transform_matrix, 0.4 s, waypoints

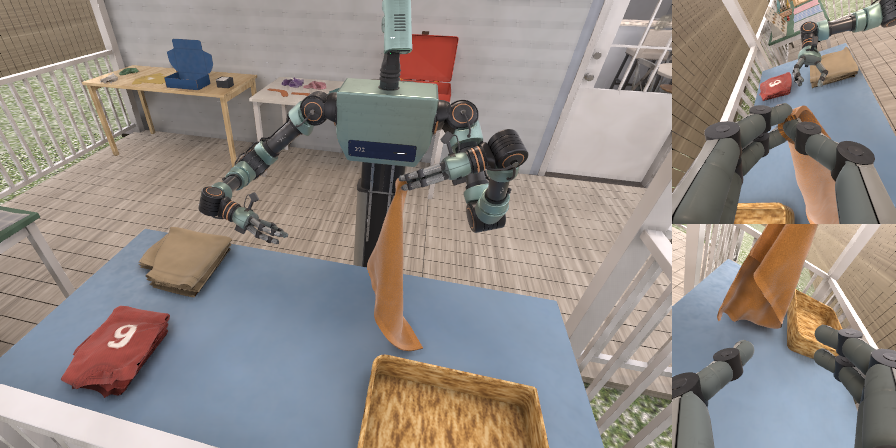R 478 -256 1097, 15 95 -28, 86 1 51, 53, tips 0 -35 146, 12 34 147, -12 35 147. L 483 90 1326, 16 -91 -38, -91 1 -42, 0, tips 0 7 144, 12 -1 146, -12 -3 147. Base. Camera 1268 73 1761, -79 -16 -59, -20 98 1
right matrix: -0.482 0.862 0.154 0.478 0.321 0.010 0.947 -0.256 0.815 0.506 -0.282 1.097; gripper: 0.053; thumb: 0.000 -0.035 0.146; index: 0.012 0.034 0.147; middle: -0.012 0.035 0.147
left matrix: -0.385 -0.909 0.162 0.483 -0.412 0.012 -0.911 0.090 0.826 -0.418 -0.379 1.326; gripper: 0.000; thumb: 0.000 0.007 0.144; index: 0.012 -0.001 0.146; middle: -0.012 -0.003 0.147
base: 0.000 0.000 0.000

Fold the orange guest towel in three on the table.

right matrix: -0.478 0.865 0.155 0.474 0.276 -0.020 0.961 -0.271 0.834 0.502 -0.229 1.115; thumb: 0.000 -0.036 0.145; index: 0.012 0.035 0.147
left matrix: -0.539 -0.835 0.105 0.480 -0.232 0.028 -0.972 0.032 0.809 -0.549 -0.209 1.371; thumb: 0.000 -0.024 0.124; index: 0.012 0.023 0.131; middle: -0.012 0.023 0.131
base: 0.000 0.001 0.000
